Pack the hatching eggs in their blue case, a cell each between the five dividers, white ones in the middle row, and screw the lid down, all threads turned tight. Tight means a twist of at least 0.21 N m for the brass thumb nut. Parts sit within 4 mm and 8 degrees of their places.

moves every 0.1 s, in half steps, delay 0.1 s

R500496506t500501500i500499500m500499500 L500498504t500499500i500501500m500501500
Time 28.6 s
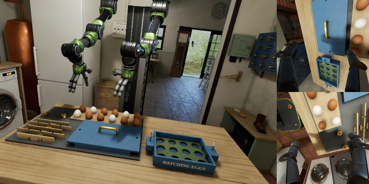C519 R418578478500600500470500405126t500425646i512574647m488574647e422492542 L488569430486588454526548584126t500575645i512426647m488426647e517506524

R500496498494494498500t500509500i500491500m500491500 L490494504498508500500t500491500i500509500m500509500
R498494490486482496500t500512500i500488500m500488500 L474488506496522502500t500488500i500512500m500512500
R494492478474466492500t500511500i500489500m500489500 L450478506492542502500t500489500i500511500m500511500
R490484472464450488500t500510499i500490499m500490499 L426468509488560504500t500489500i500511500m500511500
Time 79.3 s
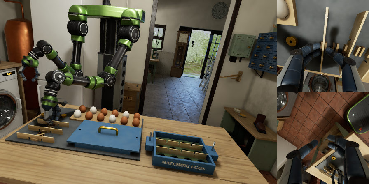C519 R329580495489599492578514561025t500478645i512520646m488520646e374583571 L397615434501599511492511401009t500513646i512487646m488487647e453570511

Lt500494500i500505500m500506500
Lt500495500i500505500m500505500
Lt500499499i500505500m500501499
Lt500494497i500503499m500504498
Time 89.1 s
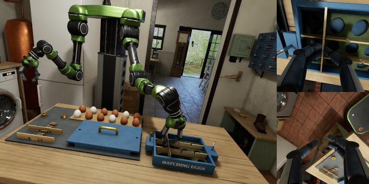C519 R329579495489599492578514561025t500478645i512520646m488520646e374583571 L550610403489599500599511490000t500508645i512492646m488493647e507555485

hold
L498508502
hold
hold
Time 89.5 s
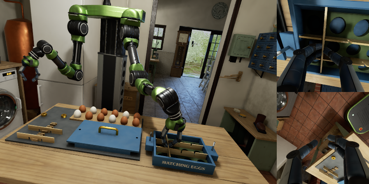C519 R329579495489599492578514561025t500478645i512520646m488520646e374583571 L550612403489599500599511490000t500508645i512492646m488493646e507555485

Lt500489495i500509496m500510496
L500496502t500496499i500503499m500503499
Lt500501500i500499500m500499500
L500492502t500502500i500498500m500498500
L498472502t500503500i500497500m500497500
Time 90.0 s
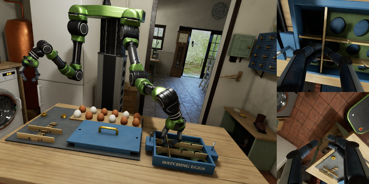C519 R329579495489599492578514561025t500478645i512520646m488520646e374583571 L550612403489599500599511490002t500509646i512490647m488491647e507555485

L496446502498502500500t500504500i500496500m500496500
L486414504498504500500t500506500i500495500m500495500
L472396506500508500500i500497500
L438396509500518500500
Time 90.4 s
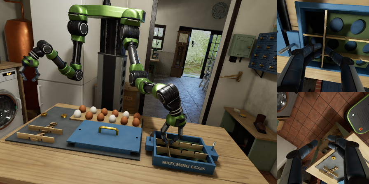C519 R329579495489599492578514561025t500478645i512520646m488520646e374583571 L549605403489599500599510489009t500513646i512487646m488487647e507556485

L402412511502530500500t500501500
L368440514502540500500
L348462516502546500500
L336480516500550500500
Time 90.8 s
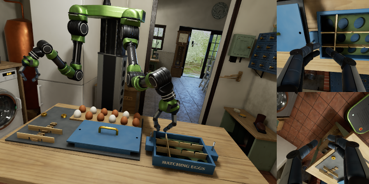C519 R329579495489599492578514561025t500478645i512520646m488520646e374583571 L536590404490599501596510475014t500516646i512486646m488485647e501559487

L332490518500552502500
L330496518500552502500
L328498518502552502500
L328500518502552500500
